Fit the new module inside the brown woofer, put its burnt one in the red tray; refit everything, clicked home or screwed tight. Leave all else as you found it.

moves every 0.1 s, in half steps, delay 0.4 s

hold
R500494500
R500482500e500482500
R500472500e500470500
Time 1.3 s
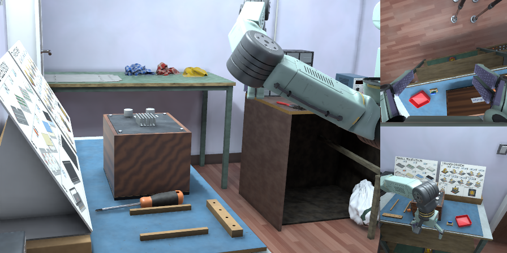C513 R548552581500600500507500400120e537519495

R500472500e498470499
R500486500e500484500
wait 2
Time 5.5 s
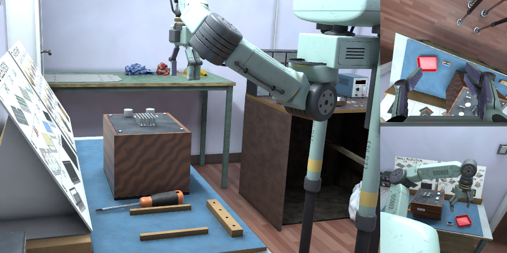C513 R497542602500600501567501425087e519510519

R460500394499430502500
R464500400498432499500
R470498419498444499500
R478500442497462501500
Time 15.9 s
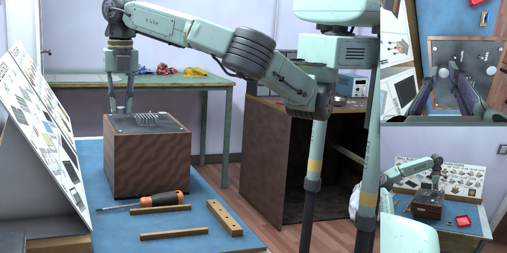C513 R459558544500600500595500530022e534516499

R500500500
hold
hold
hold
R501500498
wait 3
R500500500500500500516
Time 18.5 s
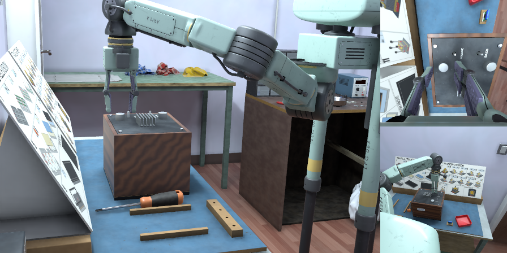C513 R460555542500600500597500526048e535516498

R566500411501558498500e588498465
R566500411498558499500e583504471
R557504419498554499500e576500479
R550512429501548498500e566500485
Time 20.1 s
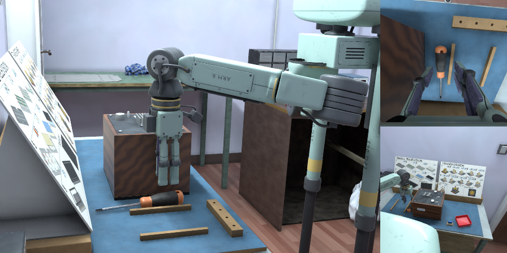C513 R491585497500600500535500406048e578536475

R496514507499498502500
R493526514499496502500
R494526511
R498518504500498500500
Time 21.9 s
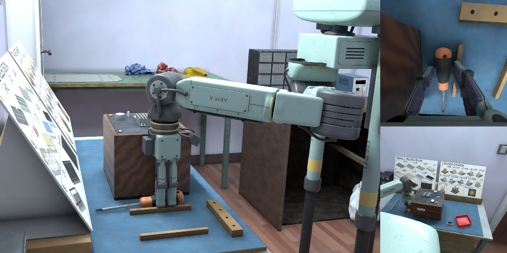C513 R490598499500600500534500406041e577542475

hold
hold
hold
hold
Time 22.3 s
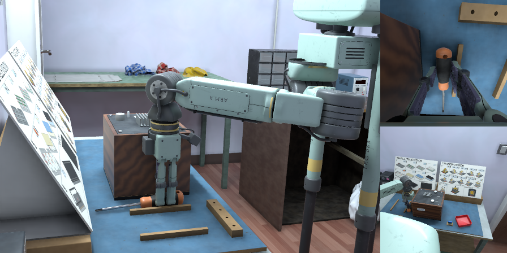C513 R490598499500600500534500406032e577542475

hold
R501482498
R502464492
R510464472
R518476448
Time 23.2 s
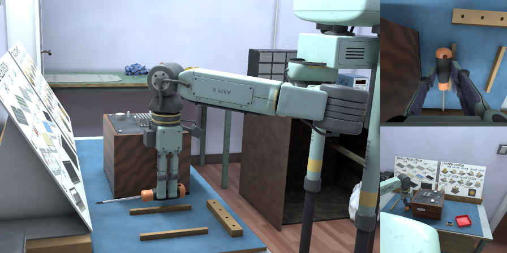C513 R491592495500600500534500406032e578540475

R508532475
R502526492
R500514500
hold
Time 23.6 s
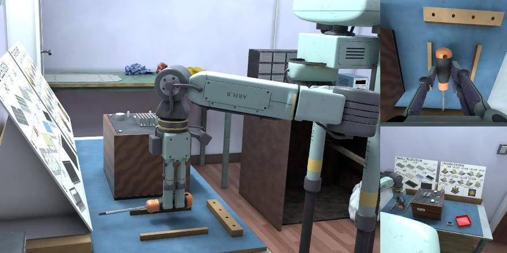C513 R496593481500600500534501406032e585541474

R500500500
hold
R500500500500500500512
hold
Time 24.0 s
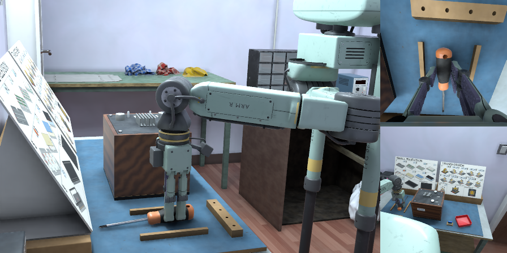C513 R496598479500600500534500406032e586543474

hold
hold
hold
hold
R500502500
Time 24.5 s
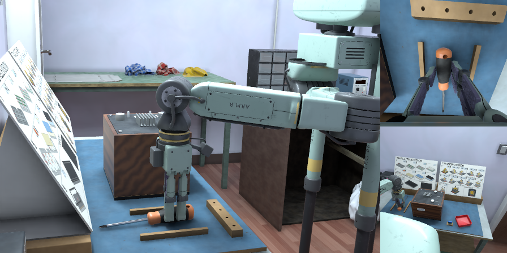C513 R496598479500600500534500406037e586543474

R500512500
R500522500
hold
R499506502
hold
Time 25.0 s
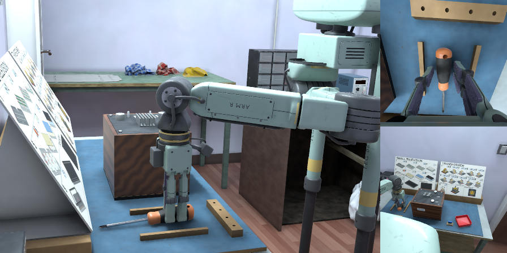C513 R496599479500600500534500406044e586544474

R500500500
R500500500500500500460
R500500500500500500460
R500500500500500500460
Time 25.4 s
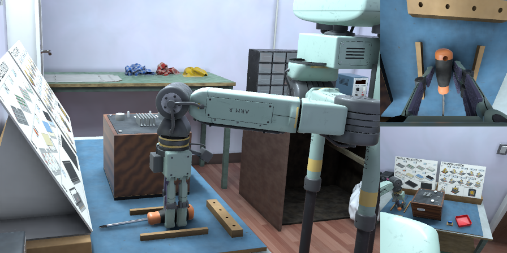C513 R496601479500600500534500406044e586545474

R500500500500500500462
hold
hold
hold
hold
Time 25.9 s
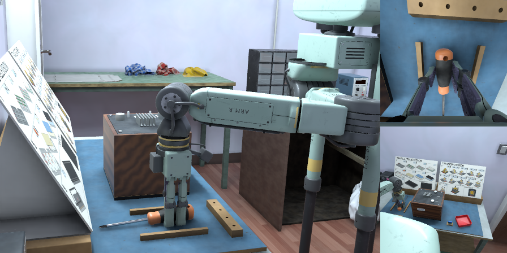C513 R496601479500600500534500406033e586545474

hold
hold
R500480500
R500462500500494500500
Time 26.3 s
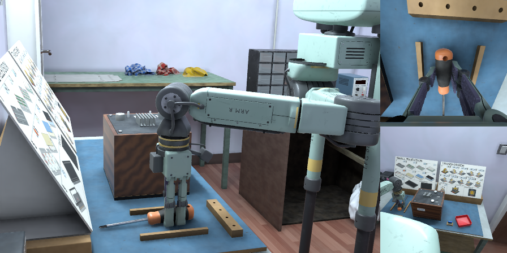C513 R496601479500600500534500406032e586545474

R500460500500468500500
R500468500500442500500
R500470500500424500500
R500470500500414500500
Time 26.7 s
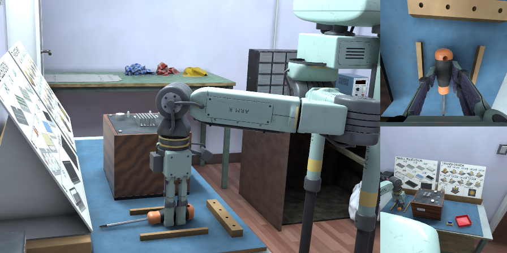C513 R496600479500600500534500406032e586544474

R500470500500412500500
R498468499500410500500
R500468500501410498500
R500468500504410500500
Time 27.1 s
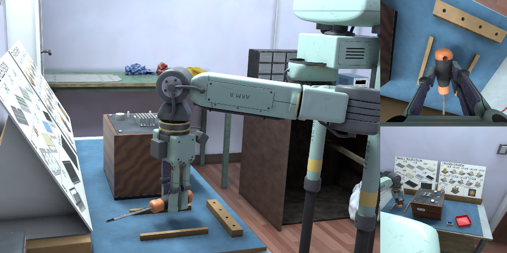C513 R496592479500600500566500425032e586539474

R499470502517414502500
R499470502529416506500
R497470501534416513500
R497470501531416518500
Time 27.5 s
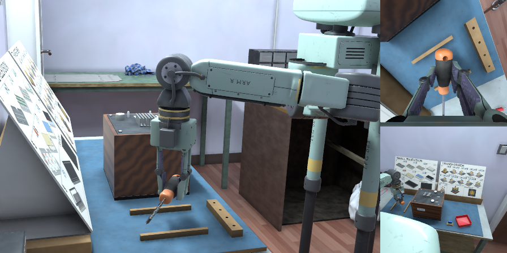C513 R496585479500600500598500482032e586533475

R497470501527418521500
R496472500526418524500
R494470499521416529500
R495470497515420532500
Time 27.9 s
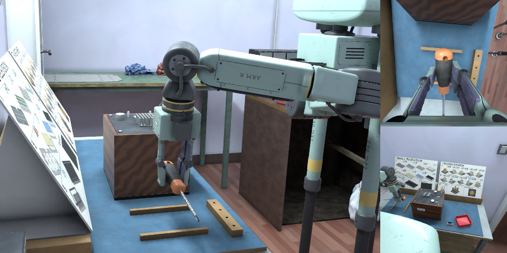C513 R496579480492598516590500544032e590532476

R496468495509420534500
R496472495507418535500
R492480494500422534500e559466533
R489492494497436528500
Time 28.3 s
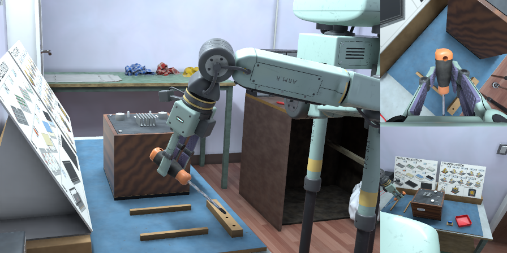C513 R495573480462590520548500588032e606535477

R493506496497458519500
R498516499500480509500
R501514498
hold
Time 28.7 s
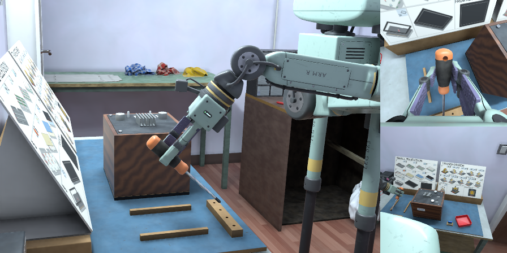C513 R493567478435575489485501599032e623529484

hold
R502512501
R502526501498498499500
R504530502
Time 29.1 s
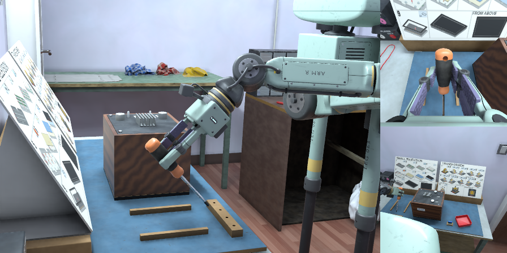C513 R492569478432571480471499596032e624529485

R505524503
R512512504502500496500
R518500505503500490500
R518490505504500488500
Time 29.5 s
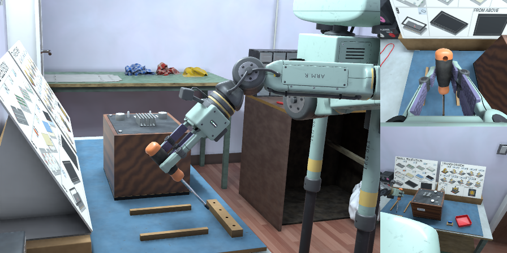C513 R493573478433571479470500595032e624530484

R515488506505500487500
R517488506506500483500
R519486507507500481500
R519484507507500479500
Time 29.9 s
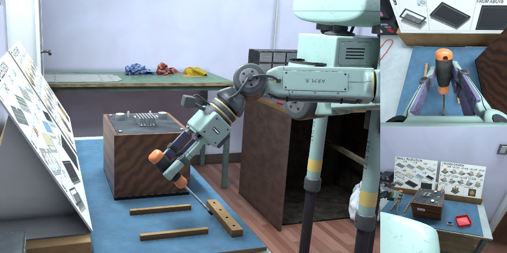C513 R495575479435573479470500595032e625529485

R520484508507500479500
R520486508507500479500
R521486507508500480500e484488496
R524486506507500477500e480500490
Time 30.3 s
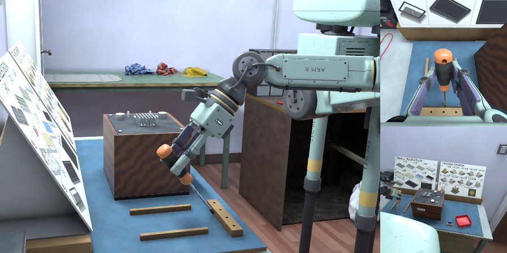C513 R499572480444581482470500595032e623523486

R526488507508500475500e477492493
R525490508508500475500e477482497
R525490508506500476500e477492493
R525490508506500476500e475506487
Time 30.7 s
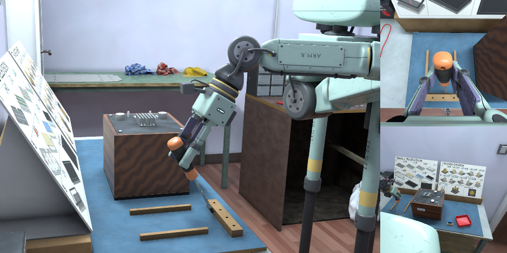C513 R503569481456589486470500595031e620520486

R523492507507500477500
R523494507507502477500
R523496507506500476500e480496492
R523498507505500478500e477508488
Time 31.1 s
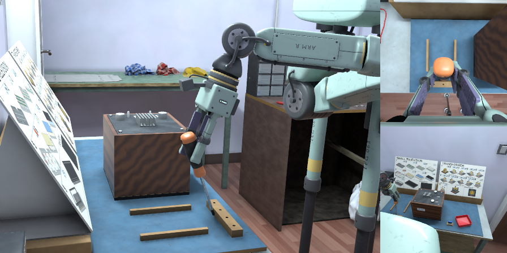C513 R508566483470595490470500595031e616520484

R521498507507500479500e481510488
R520498506507500481500
R517498506506500483500
R515500506504500484500
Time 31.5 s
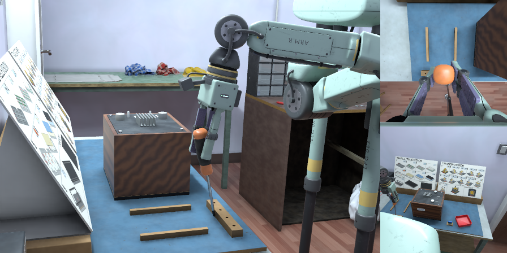C513 R513565485485599495471501596031e611519483

R513500505505500487500
hold
R504500502
hold
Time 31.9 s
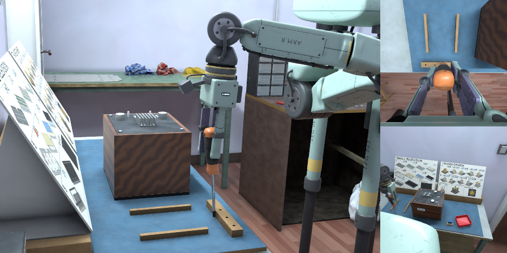C513 R517565486496600498471500596031e608518482

hold
R488486496
R478472491
R468466488
R472468490
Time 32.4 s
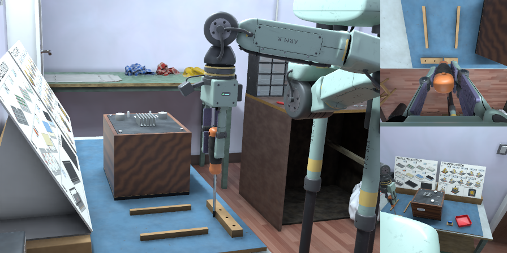C513 R518565486500600499471501596031e608518482

R483480494
hold
hold
hold
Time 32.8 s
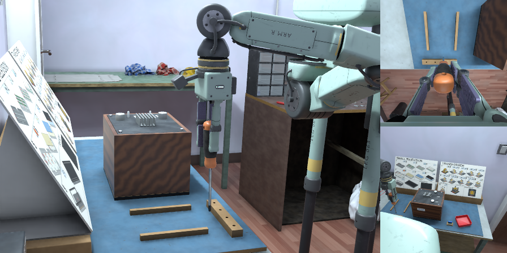C513 R514560485501600500471500596031e603516482

R517500506499500502500
R534502513
R543504518
R541510517
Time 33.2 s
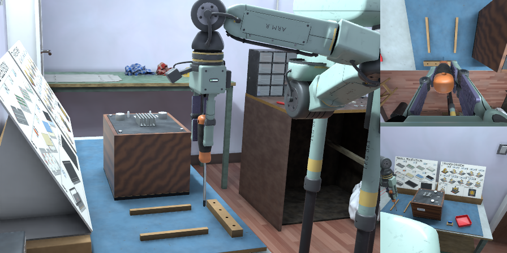C513 R512558484501600500471500596031e600515482

R526520511
R510528503
R500520500
R498508499
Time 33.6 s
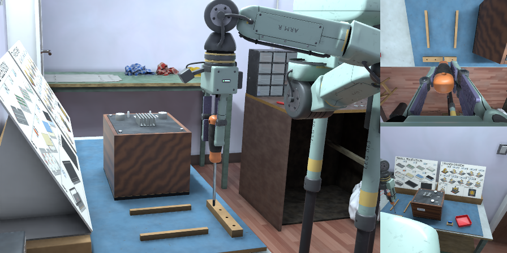C513 R519559486500600499471500596031e607515483

hold
hold
R500506500
R500512500499500502500
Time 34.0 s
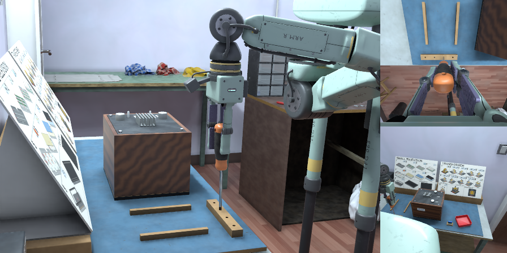C513 R521563487501600500471500596031e610517483

R500510500
hold
hold
R500500500500500500510
hold
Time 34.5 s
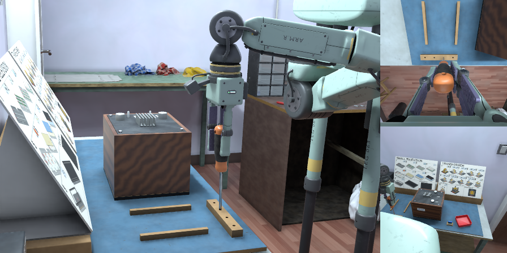C513 R522564487500600500471500596030e610518483

hold
hold
R500502500
R503514499
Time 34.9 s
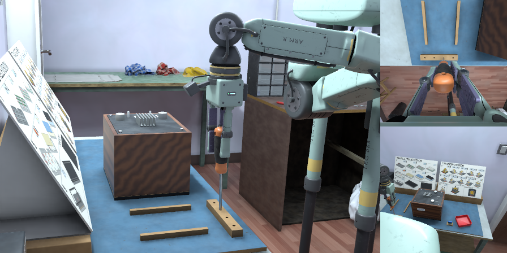C513 R522565487501600500471500596032e610518483

R504528500
R506534501
R506532501
R504520502
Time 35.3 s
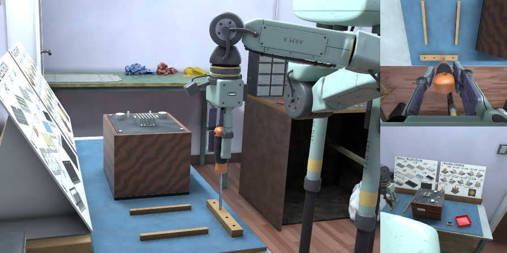C513 R522565487500600500471500596041e610518483

R502508501
hold
hold
R500498500500500500460
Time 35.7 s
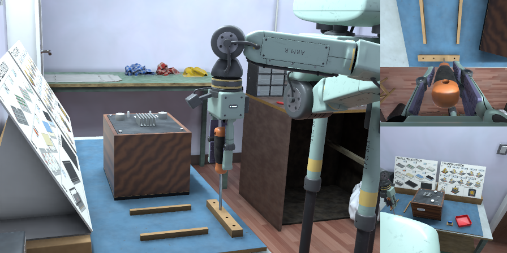C513 R523572487500600500471500596041e612521482

hold
R500500500
hold
hold
hold
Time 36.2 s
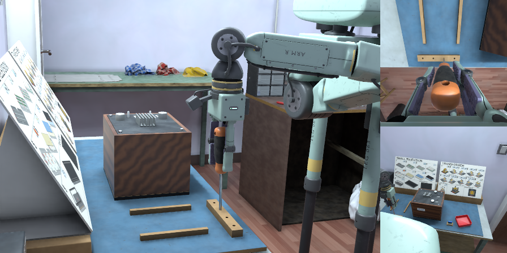C513 R523572487500600500471500596041e612521482

hold
hold
hold
hold
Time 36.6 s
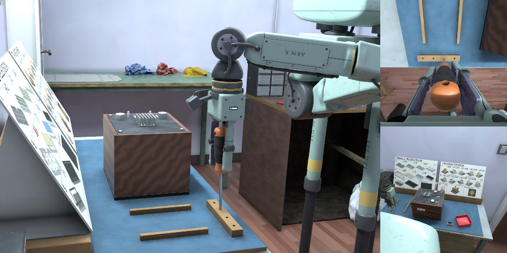C513 R523572487500600500471500596030e612521482

hold
hold
hold
hold
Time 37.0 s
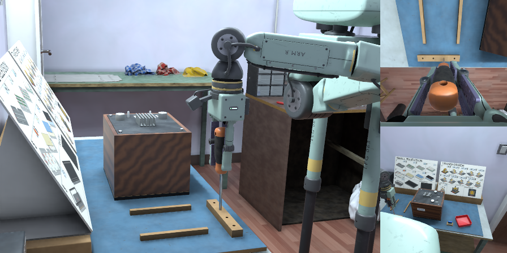C513 R523572487500600500471500596029e612522482

R500476500
R500452500
R500442500
R500446500
R500466500
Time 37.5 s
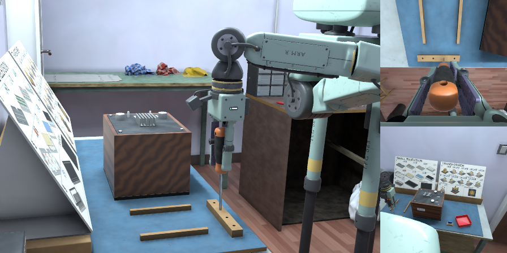C513 R523572487500600500471500596029e612522482

hold
hold
hold
R498490499500518500500
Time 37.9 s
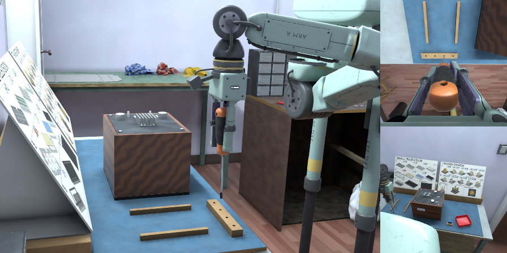C513 R523560487500600500471500596029e611517484

R498478499499538502500
R498464504500558500500
R497454505500574500500
R495450506500582500500e480500494
R493452510500584500500e483482502
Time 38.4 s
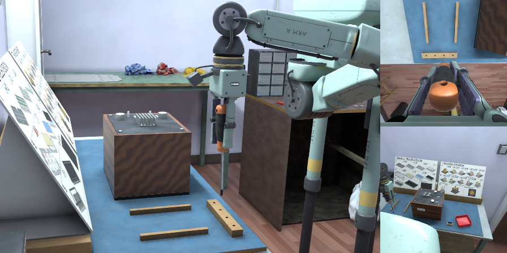C513 R523558487500600500479500598029e611517484

R490452515501586498500e477482501
R487454520500588500500e478476504
R484458523500588500500e472482501
R482460527500586500500e465490498
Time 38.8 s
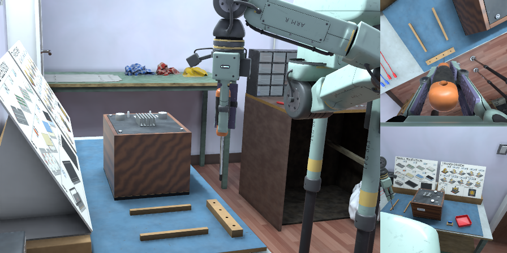C513 R522549488499600500533501594029e607517483

R478464529500588500500e460496495
R476468533500588500500e461492498
R476472537501586498500e457494496
R475476539501586498500e456494498
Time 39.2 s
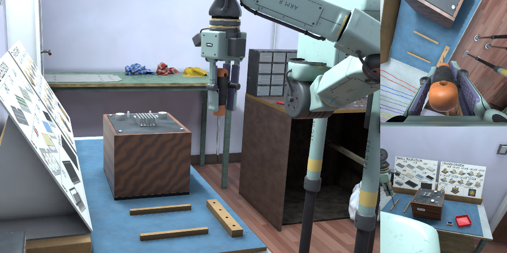C513 R519539493500600500584500555029e601513483

R471480539500588500500e459490501
R471484539500588500500e456494502
R472488542500586500500e456496502
R472490542502588501500e458494503
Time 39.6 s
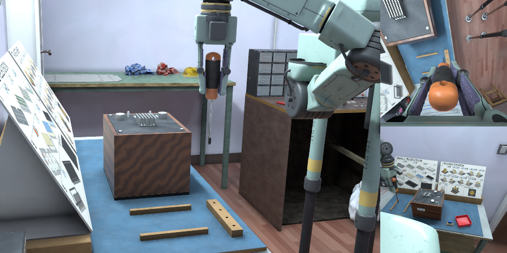C513 R514533500500600500600500494029e592512482

R472492542502586501500e459492506
R471494543500586500500e456494507
R470496541500584500500e456496507
R471496539500582500500e459496506
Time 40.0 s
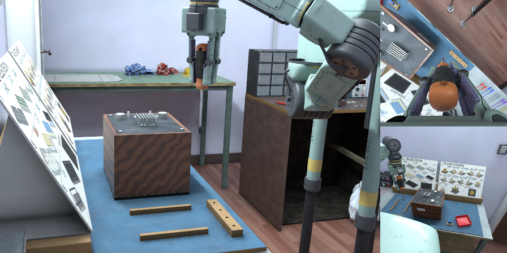C513 R509530508500600500580500441029e584511483

R479498532500566500500e466498505
R485500524500548500500e475500505
R491500513502526501500e487500503
hold
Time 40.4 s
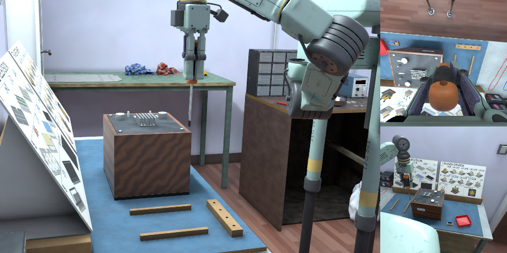C513 R503528517501600500529500404029e575509484

R500500500500502500500
hold
hold
R500508500500514500500
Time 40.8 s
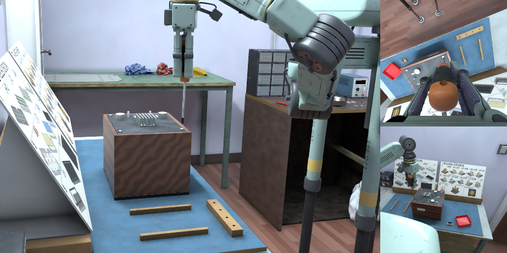C513 R499528523500600500492500400029e570509485

R500516500500528500500e497516494
R499520502500522500500e501514494
R500516500500500500500
R500508500500456500500
